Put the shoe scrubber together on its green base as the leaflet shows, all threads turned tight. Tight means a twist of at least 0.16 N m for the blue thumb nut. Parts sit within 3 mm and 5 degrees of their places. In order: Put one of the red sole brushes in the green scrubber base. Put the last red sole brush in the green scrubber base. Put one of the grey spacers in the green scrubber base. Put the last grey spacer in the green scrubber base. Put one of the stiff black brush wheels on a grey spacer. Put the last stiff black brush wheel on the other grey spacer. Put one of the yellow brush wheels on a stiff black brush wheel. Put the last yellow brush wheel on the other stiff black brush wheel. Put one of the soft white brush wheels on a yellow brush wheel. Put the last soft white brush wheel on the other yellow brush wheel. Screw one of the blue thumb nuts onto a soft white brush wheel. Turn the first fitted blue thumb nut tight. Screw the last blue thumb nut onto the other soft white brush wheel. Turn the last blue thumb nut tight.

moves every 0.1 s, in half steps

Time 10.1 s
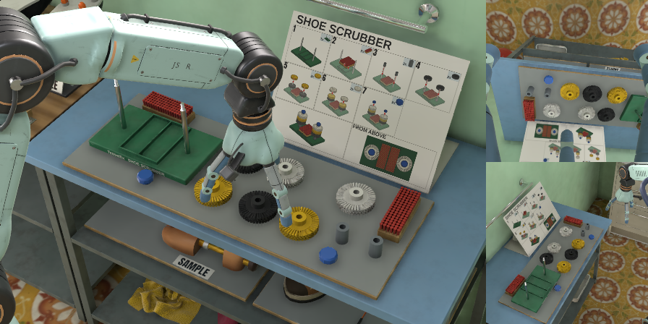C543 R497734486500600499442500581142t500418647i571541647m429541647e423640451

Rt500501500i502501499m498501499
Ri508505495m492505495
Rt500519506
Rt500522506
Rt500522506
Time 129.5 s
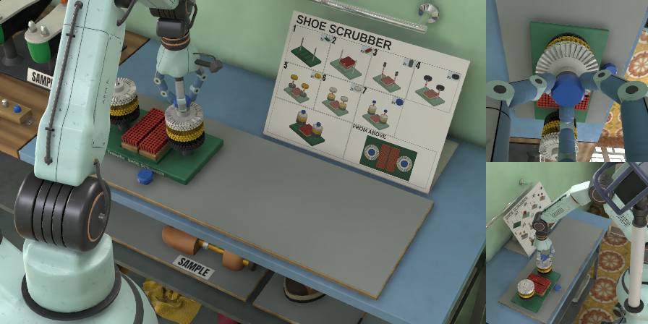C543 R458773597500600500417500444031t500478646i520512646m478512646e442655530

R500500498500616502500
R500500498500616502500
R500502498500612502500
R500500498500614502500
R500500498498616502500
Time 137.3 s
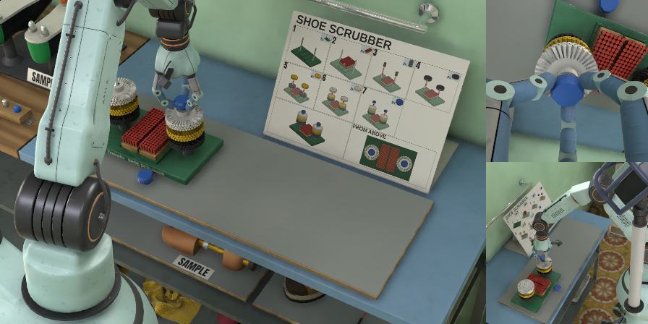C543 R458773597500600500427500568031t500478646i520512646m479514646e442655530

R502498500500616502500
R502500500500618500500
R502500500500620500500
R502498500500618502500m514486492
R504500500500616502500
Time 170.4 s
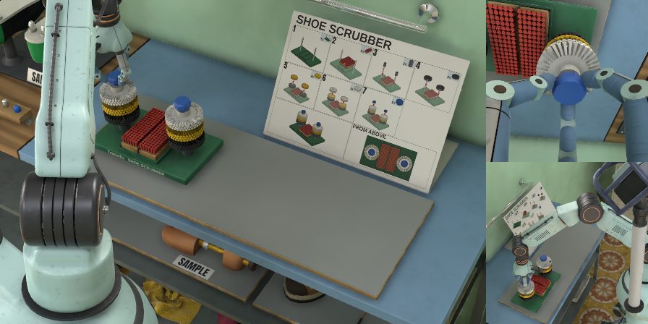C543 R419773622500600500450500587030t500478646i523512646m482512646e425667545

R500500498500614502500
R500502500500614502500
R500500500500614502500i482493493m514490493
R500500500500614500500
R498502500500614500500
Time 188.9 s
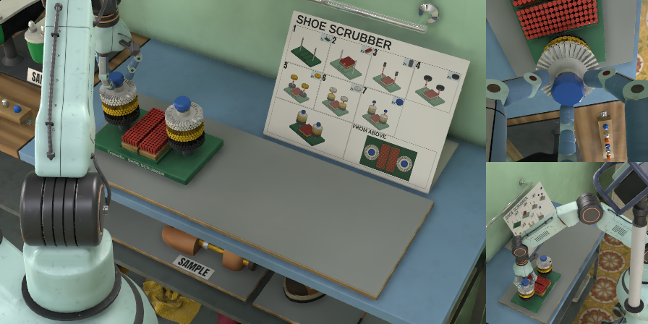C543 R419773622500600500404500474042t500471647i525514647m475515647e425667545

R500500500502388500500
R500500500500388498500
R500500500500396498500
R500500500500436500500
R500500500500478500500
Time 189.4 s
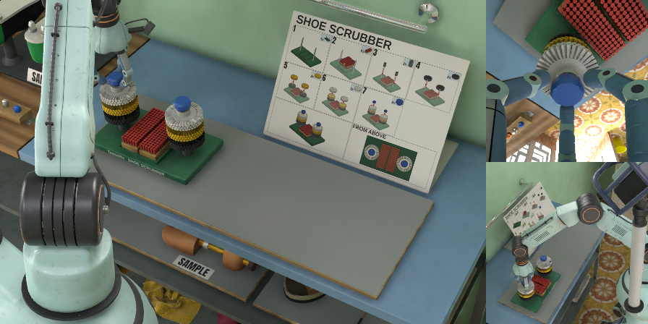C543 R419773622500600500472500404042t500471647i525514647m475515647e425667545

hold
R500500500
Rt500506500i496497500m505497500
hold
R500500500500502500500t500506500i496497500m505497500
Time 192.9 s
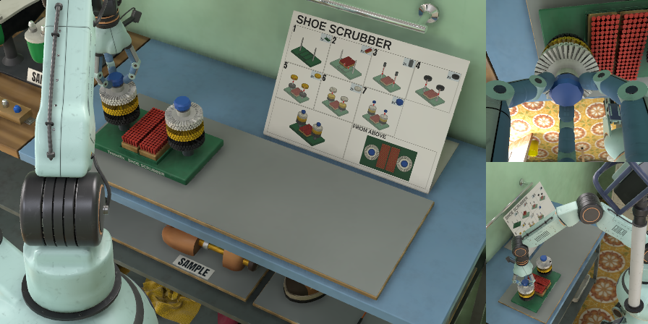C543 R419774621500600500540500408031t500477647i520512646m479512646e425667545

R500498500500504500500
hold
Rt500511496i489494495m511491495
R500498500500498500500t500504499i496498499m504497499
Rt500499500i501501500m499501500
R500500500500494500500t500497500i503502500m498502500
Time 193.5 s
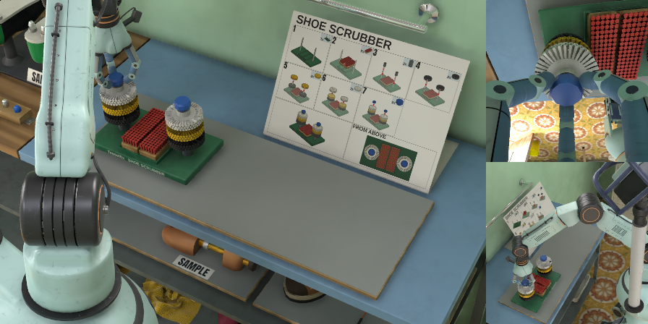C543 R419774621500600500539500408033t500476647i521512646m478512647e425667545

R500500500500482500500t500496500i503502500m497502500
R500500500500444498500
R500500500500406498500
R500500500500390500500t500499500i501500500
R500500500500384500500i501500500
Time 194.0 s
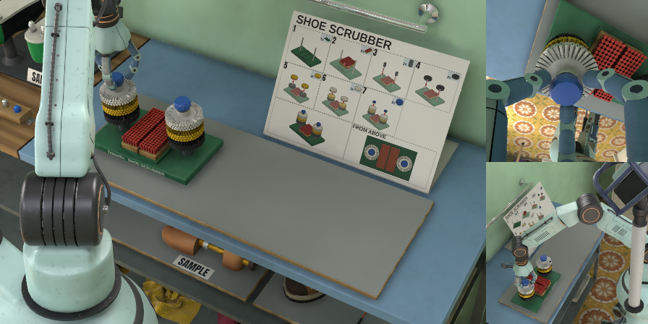C543 R419774622500600500586500448040t500472647i524514646m475514647e425667546

R500500500502384500500
R500500500502386500500
R500500500500386500500
R500500500500386498500
R500500500500384498500
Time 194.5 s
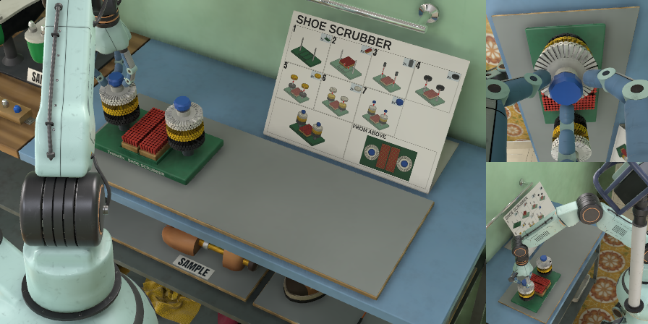C543 R419774622500600500585500552041t500472647i524514646m475514647e425667545

R500500500500384500500
R500500500500386500500
R500500500500386500500
R500500500500384500500
R500500500502384500500
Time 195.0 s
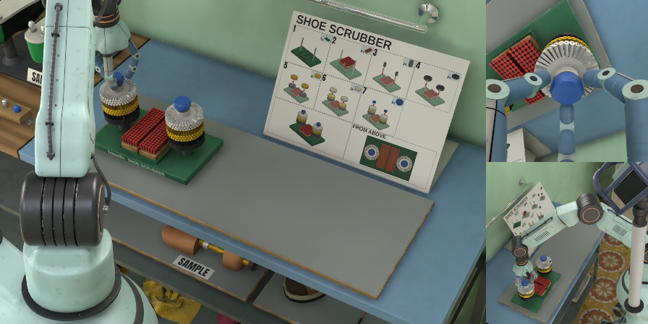C543 R419774622500600500492500600041t500472647i524514646m475514647e425667546

R500500500502386498500
R500500500500388498500
R500500500500386500500
R500500500500392500500
R500500500500434498500
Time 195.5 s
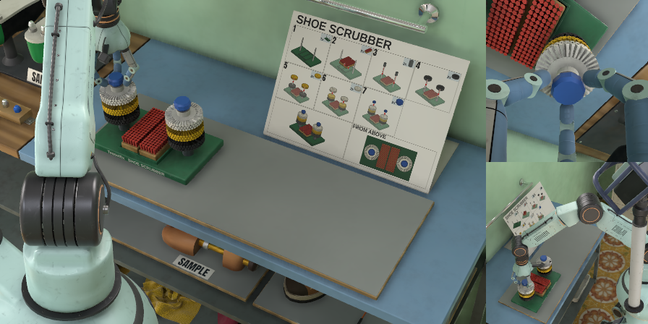C543 R419774622500600500413500549041t500472647i524514646m475514647e425667545

R500500500500478500500
hold
hold
Rt500506499i496498500m505497499
R500500500500502500500
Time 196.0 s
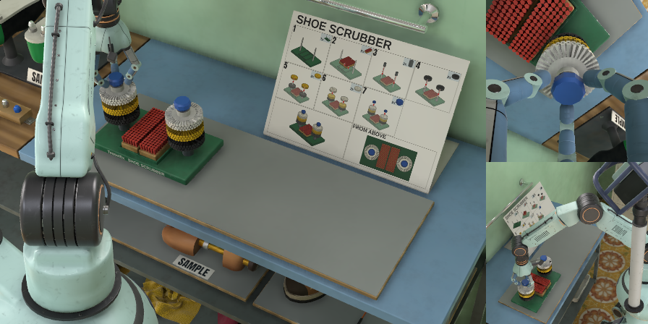C543 R419774622500600500405500532039t500473647i524514647m476514647e425667545

R500500500500506500500t500506500i496498500m505497500
R500500500500512500500t500499500i501500500m502499500
R500502500500528500500t500505498i492495497m507496497
R500502500500552500500t500511495i484492493m514492493
R500500500500580500500m512491493
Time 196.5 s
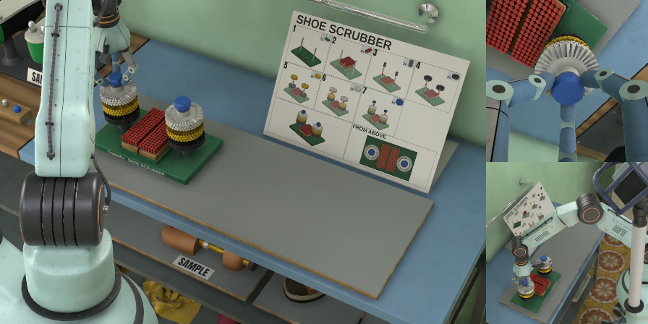C543 R419774622500600500412500547033t500477646i522512647m480513646e425667545

R500500500500602500500i486493494m511491494
R500500500500610500500i486493494m512491494
R500500500500616502500t500512495i484492493m514490493
R500498500500616502500t500514494i482491491m515489492
R502498500498614500500i482490491m516488491
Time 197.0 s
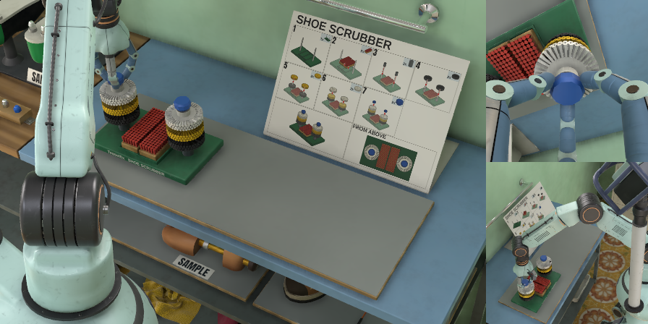C543 R419774621500600500503500600031t500477646i521512646m480512646e425667545

R500500500498614500500
R500500500500614502500
R500498500500614502500
R500498500500616500500
R500500500500614500500
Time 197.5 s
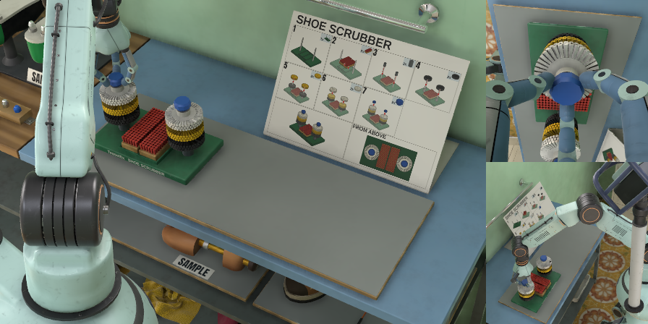C543 R419774621500600500589500545030t500477646i521511646m480512646e425667545

R500498500500612500500
R500498502500602502500t500513494i483494492m512488493
R500498504500592502500t500515493i480495491m512485492
R502498504500580500500i479496491m511483492
R502498504500568500500i478499491m510480491
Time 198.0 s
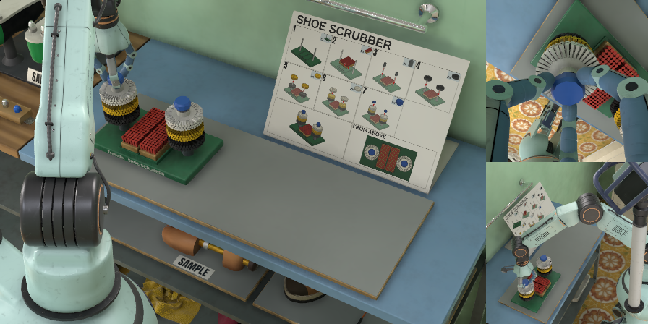C543 R418774621500600500590500457030t500477646i523506646m482514646e425667545

R504498500500556500500i478501491m512482491
R502498498500542500500i480503493m512480491
R500498498500526500500i480505494m511478491
Ri479507494m509476491
Ri479508493m509475490
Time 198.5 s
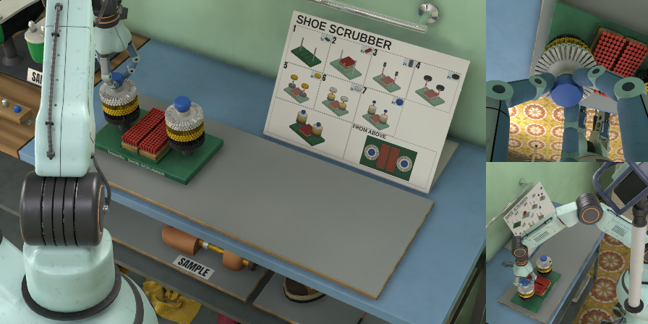C543 R419774622500600500572500431029t500477646i521503645m483517646e425667546

Ri479510493
Rt500511495i485504495m510483493
Rt500504499i495501499m503494499
R500494498t500499500i501500500m499500500
R500484498t500497500i502502500m497501500
R500468496t500495500i503504500m495502500
R501444488t500483500i515513500m483505500
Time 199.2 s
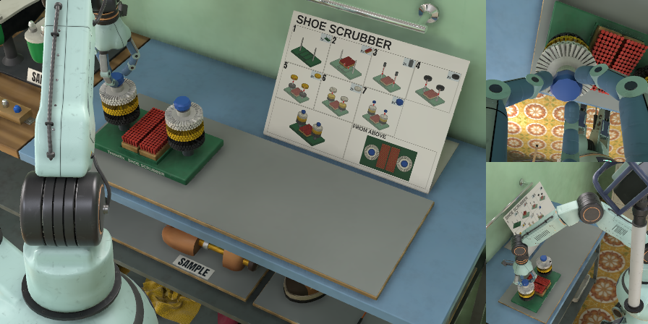C543 R419771621500600500572500431036t500474646i524505645m480518646e425666544

R500428474t500472500i524520501m473510500
R500424452t500471500i525521501m472511500
R500426432i517515500m481508500
R501440424
R502454428
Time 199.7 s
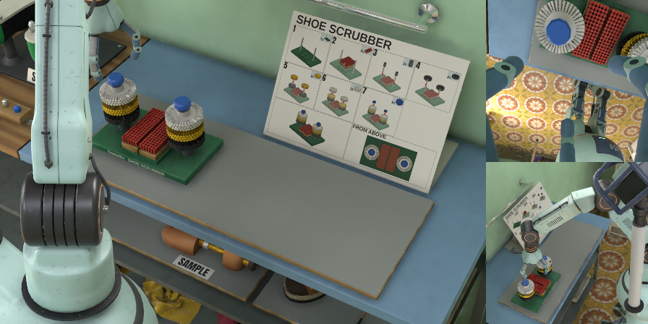C543 R419753609500600501572500430099t500442647i550527647m451529647e426651528

R501470446i501502500
R501482466
R501492486
hold
hold
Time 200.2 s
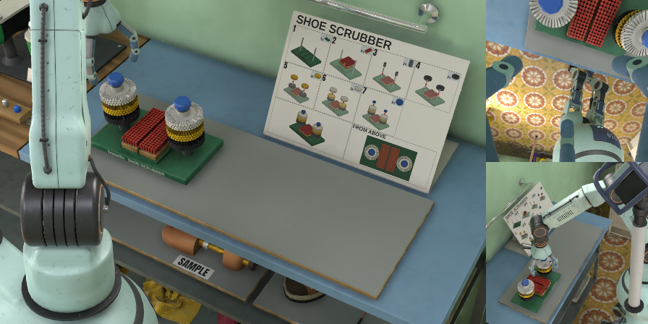C543 R419746599500600500572500430103t500441646i552530647m449530647e427645520

hold
hold
hold
hold
hold
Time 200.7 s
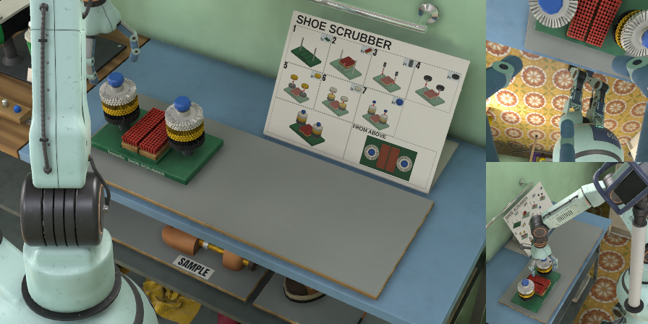C543 R419746599500600500572500430103t500441646i552530647m449530647e427646520

hold
hold
hold
hold
hold
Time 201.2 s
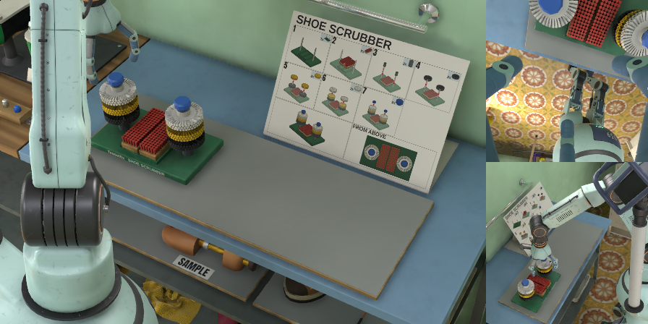C543 R419746599500600500572500430103t500441646i552530647m449530647e427646520

done
